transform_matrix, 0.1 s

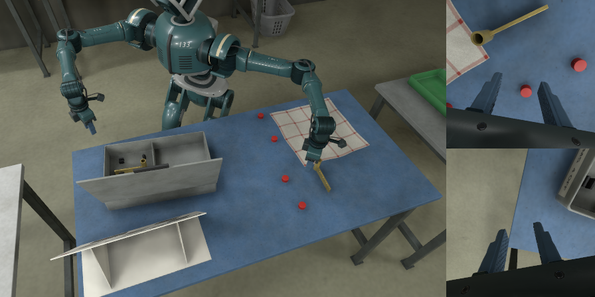R 529 -162 124, -1 0 -100, 30 95 0, 37. L 263 694 115, 1 0 -100, 99 10 1, 52. Base. Camera 1062 715 1075, -57 -28 -77, -46 89 2
right matrix: -0.953 0.302 -0.010 0.529 0.302 0.953 -0.001 -0.162 0.010 -0.004 -1.000 0.124; gripper: 0.037
left matrix: -0.102 0.995 0.007 0.263 0.995 0.102 0.002 0.694 0.001 0.007 -1.000 0.115; gripper: 0.052
base: 0.000 0.000 0.000

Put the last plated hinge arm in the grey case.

right matrix: -0.953 0.302 -0.009 0.529 0.302 0.953 -0.001 -0.162 0.008 -0.003 -1.000 0.124
base: -0.006 0.007 0.075
